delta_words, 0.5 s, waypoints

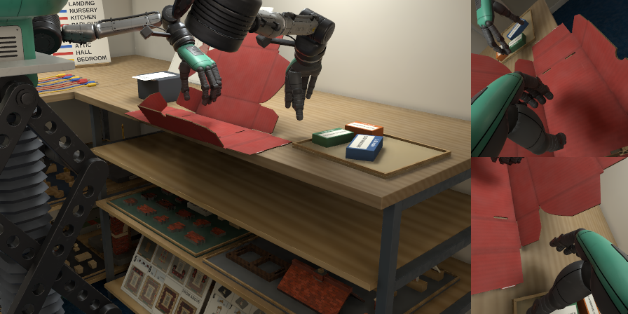R 133 306 1239, -1 100 -1, -8 1 100, 96, tips 15 -12 123, 21 106 124, 4 106 125, -12 107 122, -28 104 102. L -106 318 1418, 0 100 0, -73 0 68, 57, tips 15 -11 124, 21 -83 126, 4 -83 125, -12 -83 122, -27 -86 109. Base. Camera 1205, 0 32 95, 100 1 0

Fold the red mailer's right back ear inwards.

R left 16 down 42 away 33 tipright 1t500500500i500500500m500500500r500500500l500499501 L left 2 down 60 away 2 tipaway 0 open 1t500500500i500500500m500500500r500500500l500499500 B500500500
